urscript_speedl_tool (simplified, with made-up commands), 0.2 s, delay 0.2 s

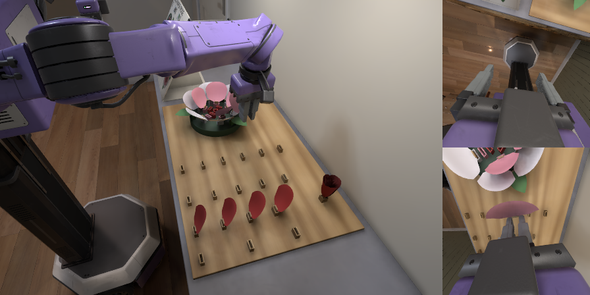R 64 407 530, -5 99 11, 92 0 40, 13. L -359 299 749, 0 100 0, 30 0 -95, 94. Base. Camera 557, -1 71 71, 100 1 0

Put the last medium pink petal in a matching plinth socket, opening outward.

right: speedl(in_tool([0.110, 0.019, -0.002, 0.18, -0.01, -1.35]), a=5)
right: rq_move(228)
left: speedl(in_tool([0.000, 0.000, 0.000, 0.00, 0.00, 0.00]), a=5)
left: rq_move(0)
set_base([0.000, 0.000, 0.00])
